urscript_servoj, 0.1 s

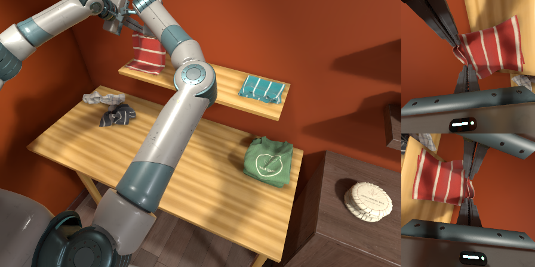R joints 112 20 -94 64 -101 59 -42, 909 -92 525, 76 19 -63, 64 -4 76, 3. L joints 106 8 -84 50 78 -61 -64, 923 -6 510, 71 -28 -65, -61 22 -76, 3. Torso joints 740. Base. Camera -31 -462 983, 66 13 -74, 21 -98 2
servoj([1.9576, 0.3408, -1.6359, 1.1156, -1.7681, 1.0272, -0.7314]) # right
rq_move(250) # right
servoj([1.8577, 0.1409, -1.4608, 0.8790, 1.3534, -1.0613, -1.1196]) # left
rq_move(249) # left
set_torso([0.740])
set_base([0.000, 0.000, 0.0000])

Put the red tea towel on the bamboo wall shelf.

servoj([1.9506, 0.3376, -1.6372, 1.1070, -1.7707, 1.0203, -0.7358]) # right
rq_move(255) # right
servoj([1.8522, 0.1342, -1.4600, 0.8626, 1.3537, -1.0545, -1.1301]) # left
rq_move(255) # left
set_base([0.000, 0.000, -0.0004])
